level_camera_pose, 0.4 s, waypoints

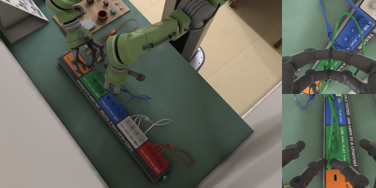R -135 883 456, 37 72 -58, -77 -11 -63, 88, tips 18 -46 146, 18 58 147, -18 9 148, -18 -10 148. L -40 850 369, -10 99 4, -35 0 -94, 0, tips 18 8 131, 18 -5 131, -18 -6 131, -18 7 131. Base. Camera 980, 6 93 36, 100 -6 0
R466721364537572442423489437088t500500500i500500500m500500500r500500500 L490713342490599504465500406000t500500500i500500500m500500500r500500500 B500500500

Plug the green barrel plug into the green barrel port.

R465721362544564437422493438088t500499500i500501500m500485493r500517492 L489713344490599503472500404000t500485489i500522483m500522483r500479484
